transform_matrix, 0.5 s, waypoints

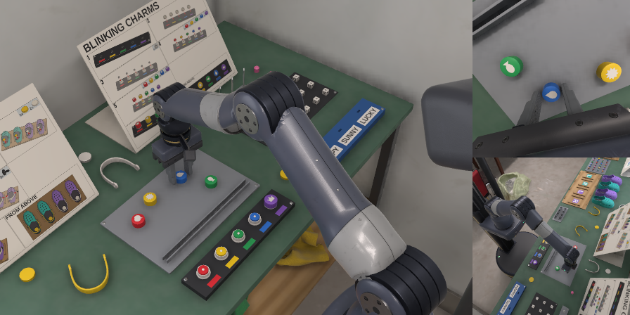R 656 -112 824, -1 1 -100, 18 98 0, 37. Base. Camera -52 570 1874, 43 -55 -71, -79 -62 0
matrix: -0.984 0.175 -0.012 0.656 0.175 0.985 0.005 -0.112 0.012 0.003 -1.000 0.824; gripper: 0.037
base: 0.000 0.000 0.000

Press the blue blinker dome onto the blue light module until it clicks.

matrix: -0.985 0.175 -0.012 0.656 0.175 0.985 0.005 -0.112 0.013 0.003 -1.000 0.822; gripper: 0.022
